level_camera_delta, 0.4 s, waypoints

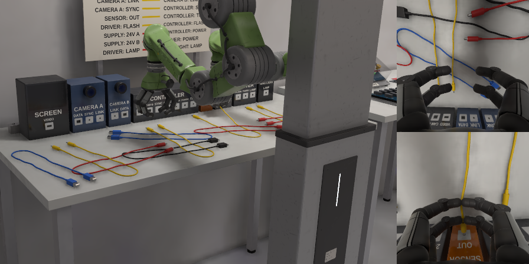R 83 517 1958, -1 100 1, -84 0 -54, 0, tips 18 -9 131, 18 5 131, -18 8 130, -18 -9 130. L -127 466 1633, 0 100 0, -81 0 -59, 40, tips 18 28 130, 18 -27 130, -18 -27 130, -18 27 130. Base. Camera 551, 1 30 95, 100 -2 0

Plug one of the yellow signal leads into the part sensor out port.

R493500511500499499500t500504497i500493495m500496498r500506497 L500500500500500500501t500500500i500500500m500500500r500500500 B500500500
